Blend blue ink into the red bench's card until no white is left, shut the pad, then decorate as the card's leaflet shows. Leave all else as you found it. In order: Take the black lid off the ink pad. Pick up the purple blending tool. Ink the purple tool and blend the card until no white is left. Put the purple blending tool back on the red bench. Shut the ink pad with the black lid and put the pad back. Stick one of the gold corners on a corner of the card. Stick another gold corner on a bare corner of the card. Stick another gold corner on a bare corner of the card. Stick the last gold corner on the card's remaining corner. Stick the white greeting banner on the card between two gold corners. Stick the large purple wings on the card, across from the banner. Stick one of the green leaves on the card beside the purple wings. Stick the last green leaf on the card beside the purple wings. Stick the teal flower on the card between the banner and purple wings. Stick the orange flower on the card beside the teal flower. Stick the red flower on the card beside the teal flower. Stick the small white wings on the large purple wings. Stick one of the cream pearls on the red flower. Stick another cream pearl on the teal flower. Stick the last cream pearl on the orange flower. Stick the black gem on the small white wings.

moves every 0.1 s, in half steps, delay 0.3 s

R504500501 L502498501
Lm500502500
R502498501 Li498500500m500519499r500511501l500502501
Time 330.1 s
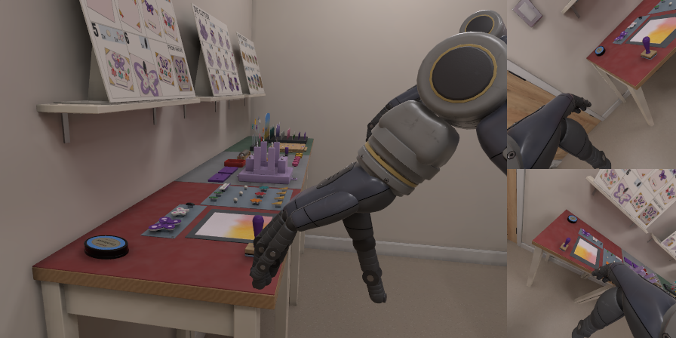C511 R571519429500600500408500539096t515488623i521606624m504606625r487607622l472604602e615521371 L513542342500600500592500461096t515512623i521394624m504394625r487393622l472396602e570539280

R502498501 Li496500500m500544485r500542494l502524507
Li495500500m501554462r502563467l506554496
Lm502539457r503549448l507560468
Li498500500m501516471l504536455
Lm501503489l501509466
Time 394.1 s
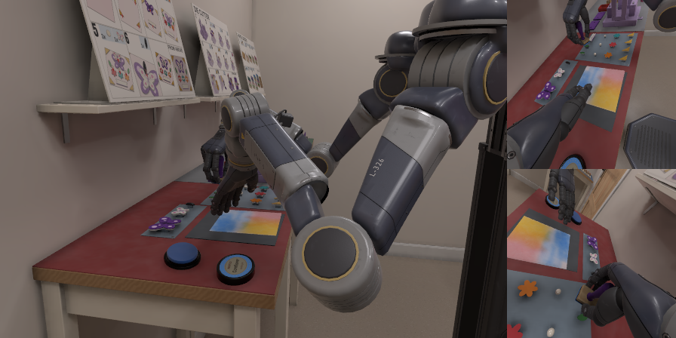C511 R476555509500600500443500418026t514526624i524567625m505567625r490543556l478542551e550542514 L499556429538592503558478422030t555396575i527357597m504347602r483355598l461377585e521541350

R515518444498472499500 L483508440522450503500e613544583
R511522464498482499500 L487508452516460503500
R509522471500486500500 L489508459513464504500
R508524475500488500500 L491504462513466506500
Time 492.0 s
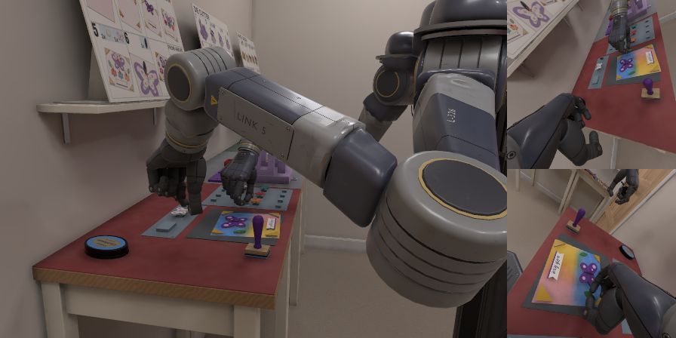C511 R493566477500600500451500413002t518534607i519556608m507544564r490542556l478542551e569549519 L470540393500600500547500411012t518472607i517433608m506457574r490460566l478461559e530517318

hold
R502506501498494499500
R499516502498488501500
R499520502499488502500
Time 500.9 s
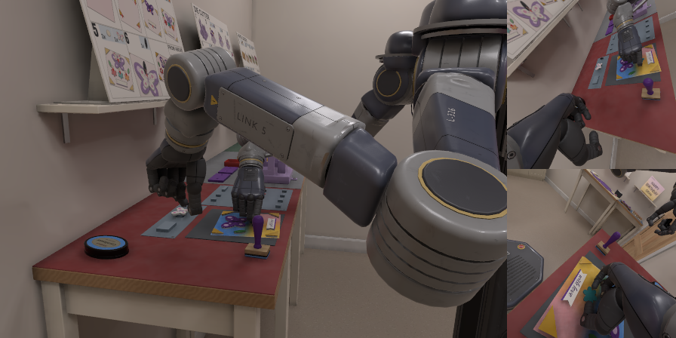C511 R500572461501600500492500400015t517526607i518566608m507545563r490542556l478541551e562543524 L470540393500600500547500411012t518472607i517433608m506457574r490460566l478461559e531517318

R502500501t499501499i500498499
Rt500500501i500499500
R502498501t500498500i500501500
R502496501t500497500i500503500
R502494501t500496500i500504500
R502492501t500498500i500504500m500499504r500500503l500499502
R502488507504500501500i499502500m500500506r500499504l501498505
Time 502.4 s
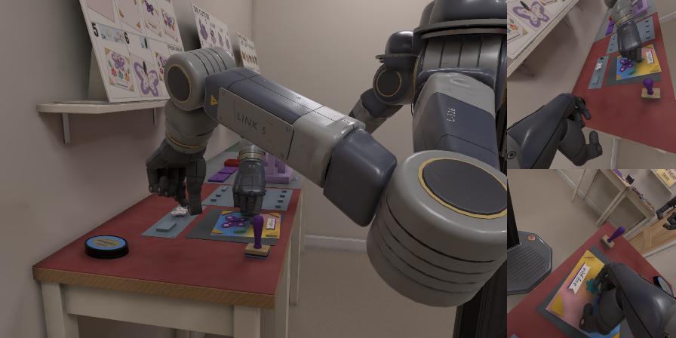C511 R501570467501599513492513401020t517522607i517571608m507543573r490540565l478539557e560539526 L470540393500600500547500411012t518472607i517433608m506457574r490460566l478461559e531517318

Rl501500501
R502504501502500501500
Ri500501501
hold
R503500503
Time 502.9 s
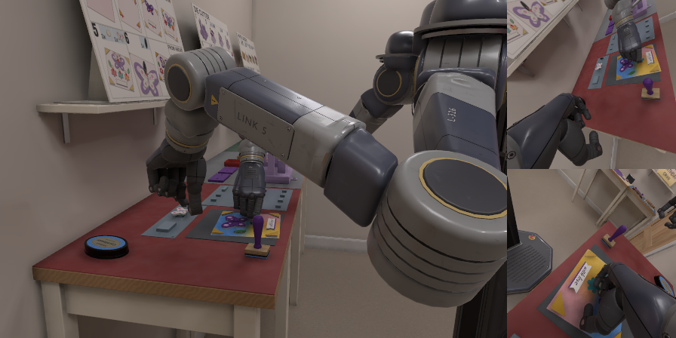C511 R501571468501599513492513401020t516522607i517571607m507543574r490540566l479539559e560539526 L470540393500600500547500411012t518472607i517433608m506457574r490460566l478461559e531517318

R503488503
R502474507500504500500
R501462525498524501500
R502460549495548503500e543506517
R502474570491568503500e570520511
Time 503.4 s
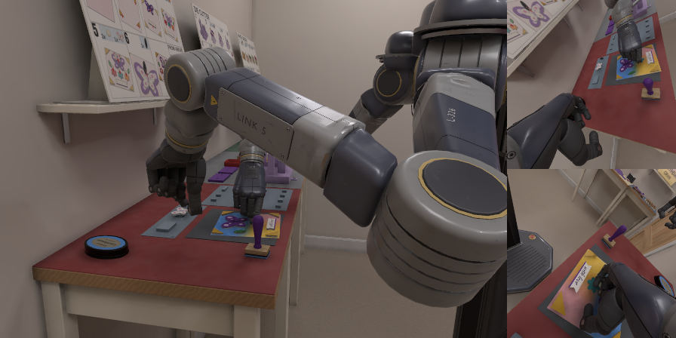C511 R501570468501599514492514401020t516522607i517572608m507543574r490540566l479539560e560539526 L470540393500600500547500411012t518472607i517433608m506457574r490460566l478461559e531517318

R502492582491580503500
R503500587492584506500
R502500584494584506500
R502500576496576507500
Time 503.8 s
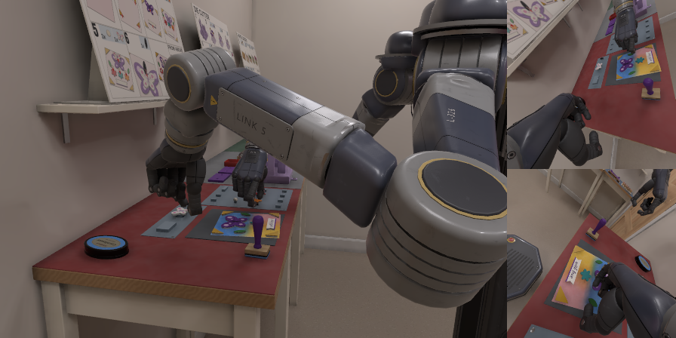C511 R500563477504600509460510409020t516522607i517572608m507543574r490540566l479539560e569541529 L470540393500600500547500411012t518472607i517433608m506457574r490460566l478461559e531517318

R503504566498566508500
R503512545498544506500e533522466
R502516521499524502500
R501512509
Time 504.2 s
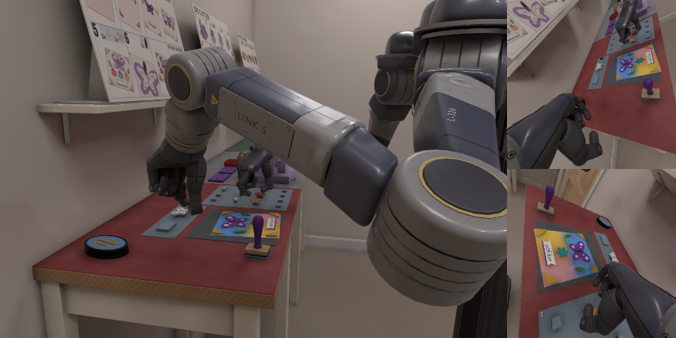C511 R501563495502600501414502448021t516522607i517572608m507543574r490540566l479539560e586550522 L470540393500600500547500411012t518472607i517433608m506457574r490460566l478461559e531517318

R501504502502502501500
hold
hold
R502510499
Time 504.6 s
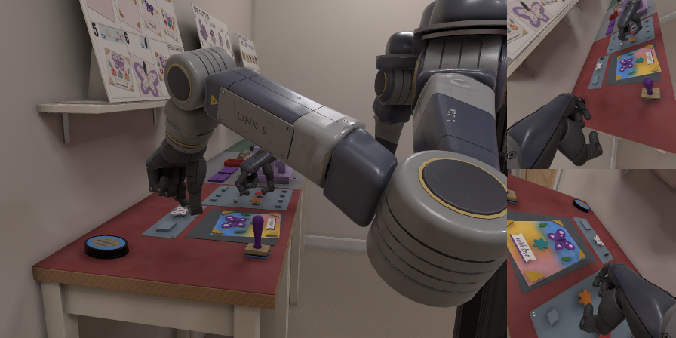C511 R501566502500600500405500469021t516522607i517572608m507543574r490540566l479539560e591553516 L470540393500600500547500411012t518472607i517433608m506457574r490460566l478461559e530517318

R502518499
R502522499
R502520499
hold
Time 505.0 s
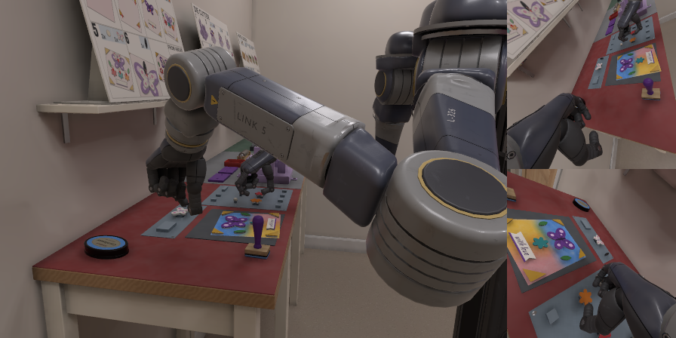C511 R501567502500600500405500469021t516522607i517572608m507543574r490540566l479539560e591554515 L470540393500600500547500411012t518472607i517433608m506457574r490460566l478461559e530517318

R502502501
hold
hold
Rt501505500i501495500
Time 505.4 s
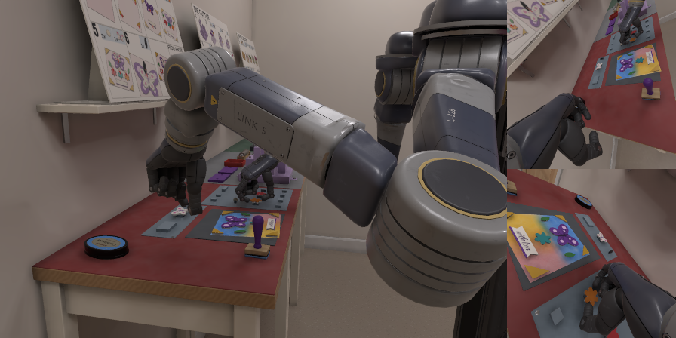C511 R501571501500600500405500469021t516522607i517572608m507543574r490540566l479539560e593555512 L470540393500600500547500411012t518472607i517433608m506457574r490460566l478461559e530517318

hold
Ri501495500
Rt500498500i500495500
Ri500495500
Rt500500499i500498499
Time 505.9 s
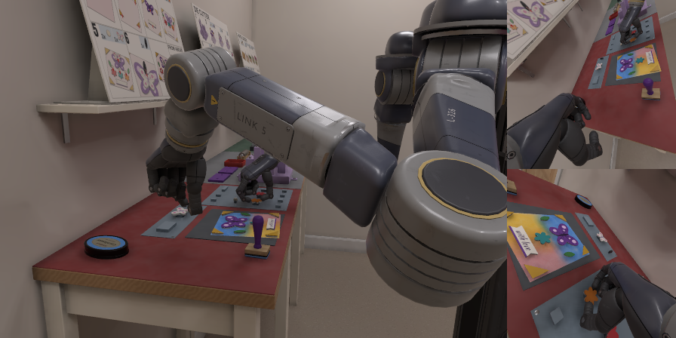C511 R501571501500600500405500469015t517525607i518567608m507543574r490540566l479539560e593555512 L470540393500600500547500411012t518472607i517433608m506457574r490460566l478461559e531517318

Rt500504499i501497498m500500497r500500497l500500498
hold
R504498501t500505499i501495498m500500497r500500497l501500497
R502488501i501494497m500500497r500500497
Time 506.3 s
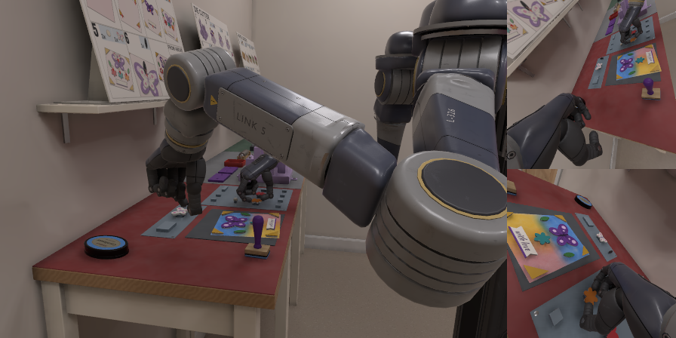C511 R501571501500600500405500469015t517524607i518565608m507543574r490540566l479539559e593555512 L470540393500600500547500412012t518472607i517433608m506457574r490460566l478461559e531517318

R502476494t500504498m500500497l501501498
R502468471498498499500i500494498m500500497r500500497l500500498
R502466444498494499500
R503478415500490500500m500500497r500501497l500500498
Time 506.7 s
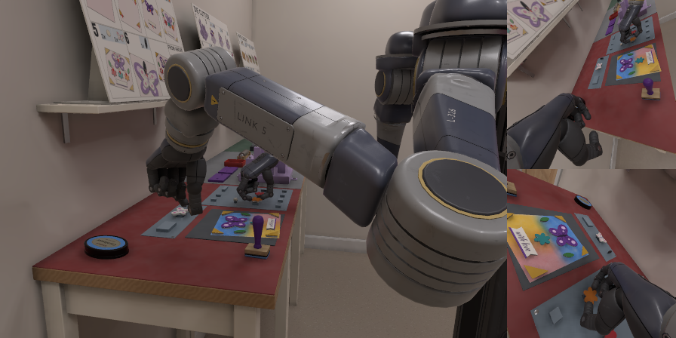C511 R501569501500600501405500469014t517525607i518566608m507543570r490540562l479539556e593555513 L470540393500600500547500411012t518472607i517433608m506457574r490460566l478461559e531517318

R504494397500490500500e476504490
R505506401500490500500m500500497r500501498l500501498e479506485
R504510418499492502500e482508482
R503518449499496502500
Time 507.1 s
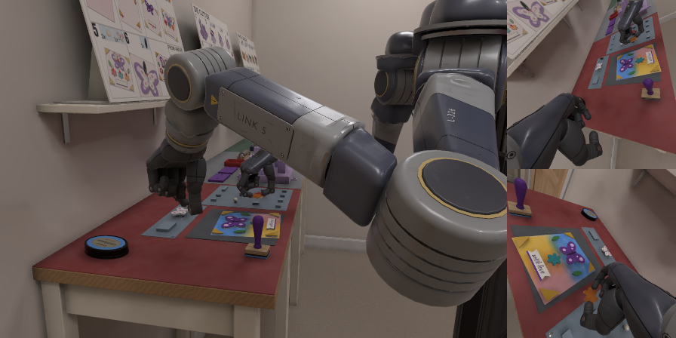C511 R501564487500600500407500464014t517526607i517566608m507543566r490541559l479540554e588554514 L470540393500600500547500411012t518472607i517433608m506457574r490460566l478461559e530517318

R502520480500498500500m500501499r500501499l500501499
R501514496
hold
Rm500501499r499501499l500501499
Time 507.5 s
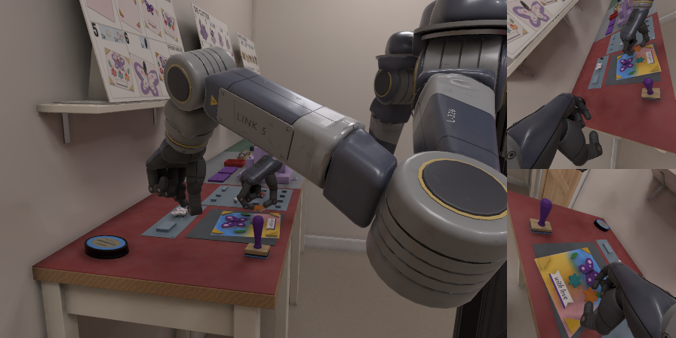C511 R501567472500600500408500460014t517526607i517566608m507543564r490541557l478540552e585556511 L470540393500600500547500412012t518472607i517433608m506457574r490460566l478461559e531517318

hold
R504500501
R502508501500498500500
R502516499500496500500
R502522499499496502500
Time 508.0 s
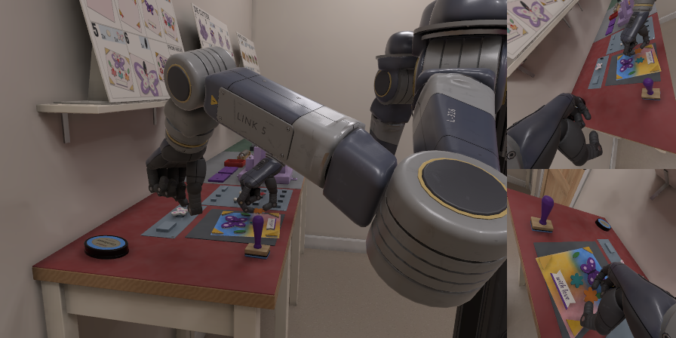C511 R501568472500600500408500460015t517526607i517566608m507545563r490543556l478542551e585556510 L470540393500600500547500411012t518472607i517433608m506457574r490460566l478461559e530517318

R502520501499498502500
hold
R502504501
hold
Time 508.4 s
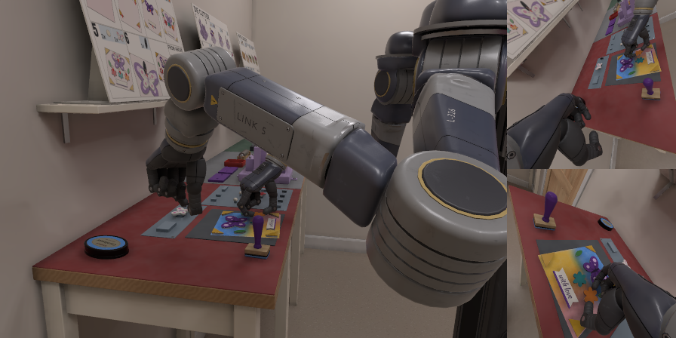C511 R501571472500600500409500458015t517526607i517566608m507545562r489543556l478542551e588557507 L470540393500600500547500411012t518472607i517433608m506457574r490460566l478461559e531517318

hold
R502502501t500502499i501497499
Rt500500501i500499500
R502500501t500498500i500501500
R502498501t499497500i499503500
R502496501t499496500i499505500
R504492501
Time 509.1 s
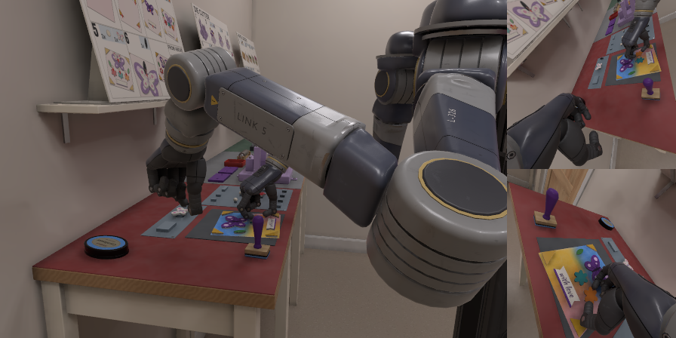C511 R501572472499600500409499458015t518526607i517566608m507545562r489543556l478542551e589558506 L470540393500600500547500411012t518472607i517433608m506457574r490460566l478461559e530517318

R508488502501500496500t500499500i500503500m500499503r500499502l500499501
R513484506502500492500t500500499m500499506r501497503l501497503
R522490511507500485500t500501499r500498506l501498506
R529498513510500482500m500500506r500499504l501498505
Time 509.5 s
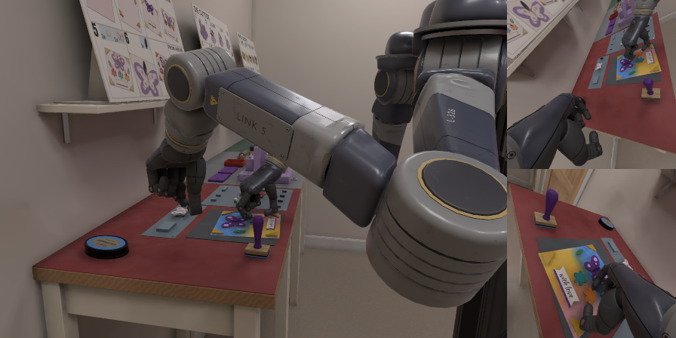C511 R501572472500600500409500458021t517522607i517570608m507545562r489543556l478542551e588558507 L470540393500600500547500411012t518472607i517433608m506457574r490460566l478461559e530517318

R522504509506500487500i500500499m500500506l500500502
R513506506502500494500r500500502l500500502
R505508504l501500502
R504506501m500500501r500500502l501500502
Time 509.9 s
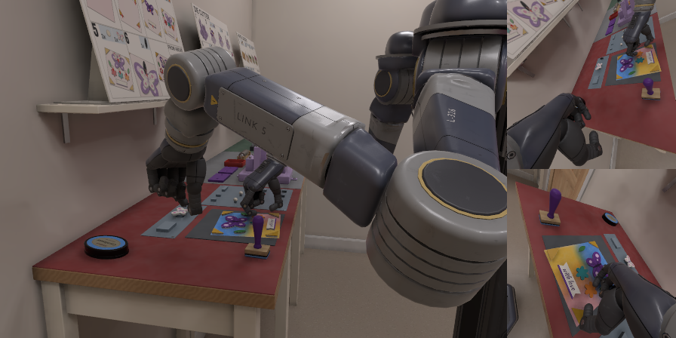C511 R506570474509599505410510458021t517522606i517572608m507544569r490540561l478539556e584555512 L470540393500600500547500411012t518472607i517433608m506457574r490460566l478461559e530517318

R502504501r500500502l501500502
Ri500500501r500500502
R502502501501500498500r500500502l500500501
hold
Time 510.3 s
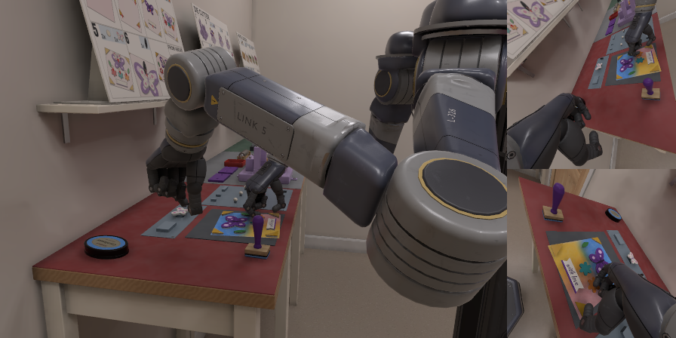C511 R507571475512599505410513458020t517522606i517572607m507544574r490540564l479539558e585556511 L470540393500600500547500411012t518472607i517433608m506457574r490460566l478461559e530517318

hold
R504488501
R502472507500504500500
R500462534499524504500
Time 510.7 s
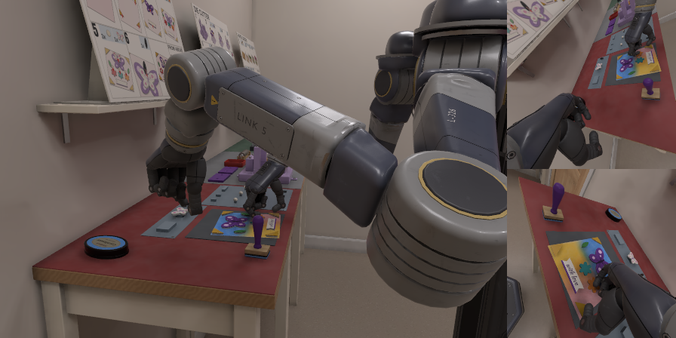C511 R507571475512599505410513458020t517522606i517571607m507544574r490540566l479539560e584555512 L470540393500600500547500411012t518472607i517433608m506457574r490460566l478461559e530517318

R500462563498546506500
R500476590498568508500e527508485
R499492606500580508500e534514471
R497500612501584509500e528514465
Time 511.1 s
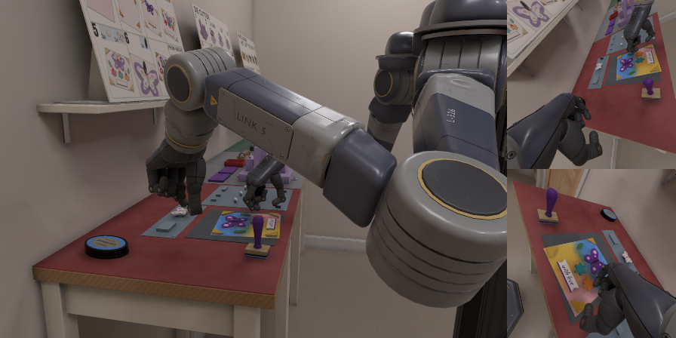C511 R507566478512599504407512465020t517522606i517572608m507544574r490540566l479539560e583555513 L470540393500600500547500412012t518472607i517433608m506457574r490460566l478461559e530517318

R498500610503584509500e513510472
R498502602504578507500e502506486
R498506587504568507500e495502494
R499514558505546506500
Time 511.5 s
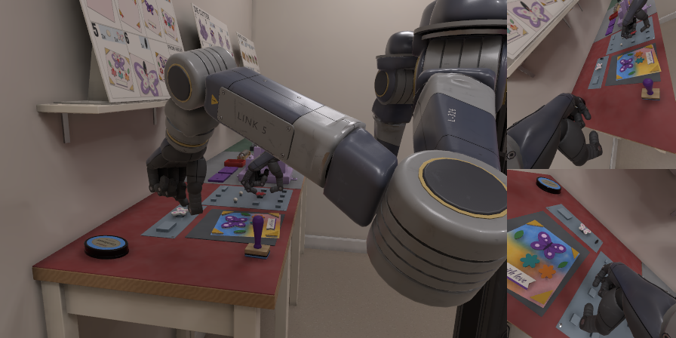C511 R506563499506600498402506520020t517522606i517572608m507544574r490540566l479539560e589557507 L470540393500600500547500411012t518472607i517433608m506457574r490460566l478461559e531517318

R499518531504524501500
R500512513
R501504502502502501500
hold
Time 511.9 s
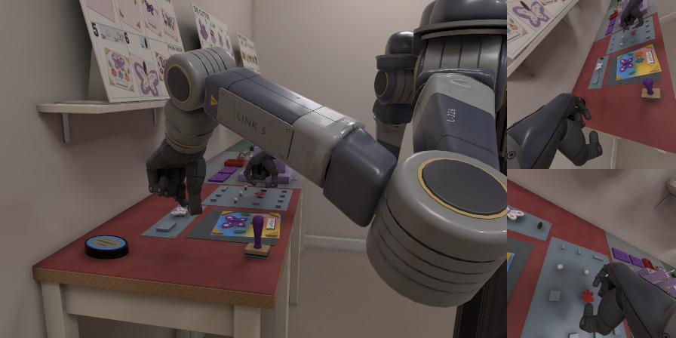C511 R505565517500600498423501564020t517522606i517572608m507544574r490540566l479539560e590558504 L470540393500600500547500411012t518472607i517433608m506457574r490460566l478461559e531517318

hold
R502508501
R502516501
R501518498502500501500
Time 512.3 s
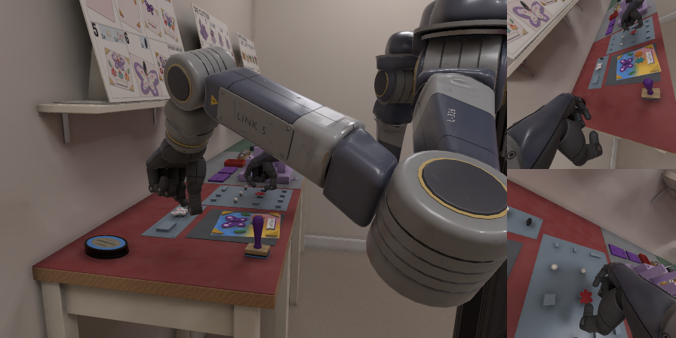C511 R505566519500600500426500567020t517522606i517572608m507544574r490540566l479539560e590559503 L470540393500600500547500411012t518472607i517433608m506457574r490460566l478461559e531517318

R501518498
R502512501
hold
hold
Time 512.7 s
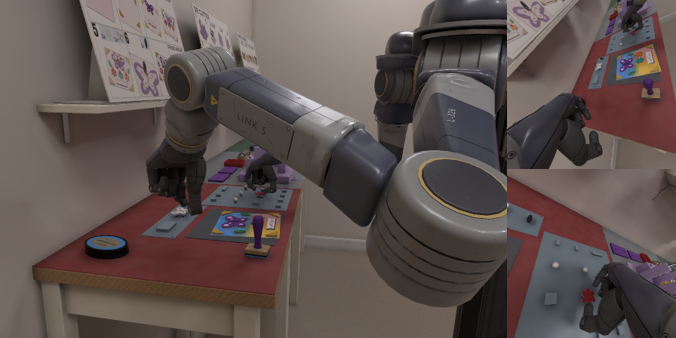C511 R505569519500600500426500567020t517522606i517572608m507544574r490540566l479539560e591560500 L470540393500600500547500411012t518472607i517433608m506457574r490460566l478461559e530517318

hold
Rt500505500i500495500
hold
Rt501504500i501495500
Rt500498500i501495500
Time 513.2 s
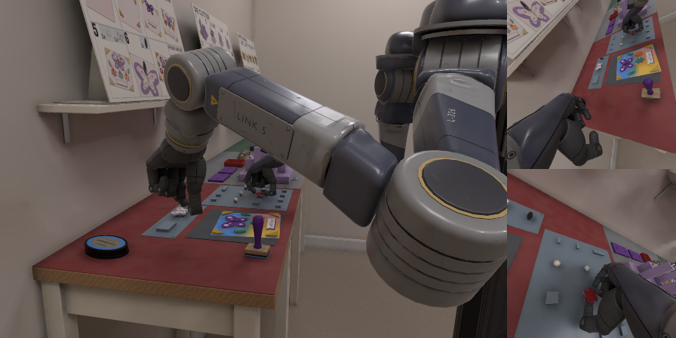C511 R505571519500600500426499567020t517522606i517571608m507544574r490540566l479539560e592560498 L470540393500600500547500411012t518472607i517433608m506457574r490460566l478461559e531517318

Ri501495500
Rt500500499i500498499
R502500499t500503499i500497498m500500497r500500497l500500498
Rt500504499l501500497
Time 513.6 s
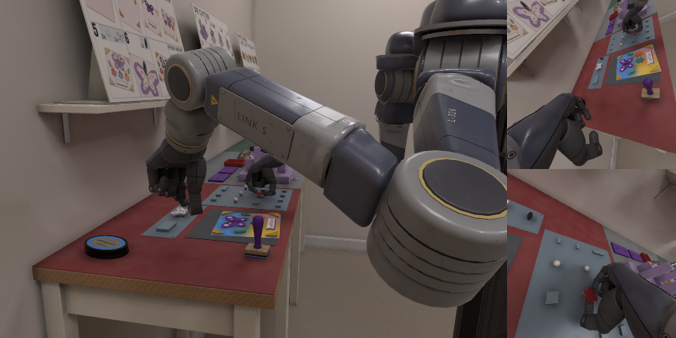C511 R505570519500600501426499567015t517524607i518566608m507544574r490540566l479539560e592560498 L470540393500600500547500411012t518472607i517433608m506457574r490460566l478461559e530517318

Rt501505499i501495498m500500497r500500497
Ri501494498m500500497r500500497l501501497
R502492501m500500497r500500497
R502476499t500504498m500500497r500500497l500500498
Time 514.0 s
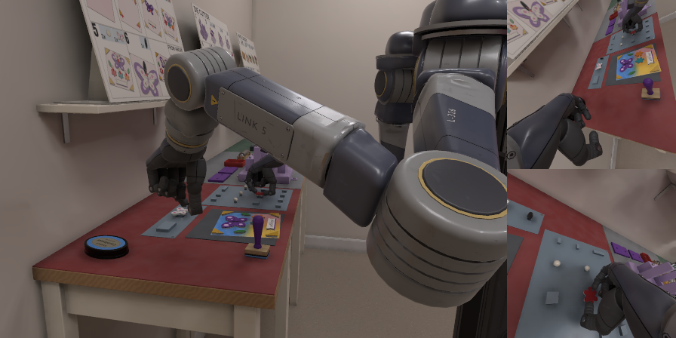C511 R505570519500600500426499567014t517525607i517566608m507544571r490540563l479539557e592560498 L470540393500600500547500411012t518472607i517433608m506457574r490460566l478461559e531517318

R501466477m500500497r500501497l500500498
R497466441500498500500
R493476406500496500500m500500497r500501498l500501498e464492522
R492490383500494500500e458492514
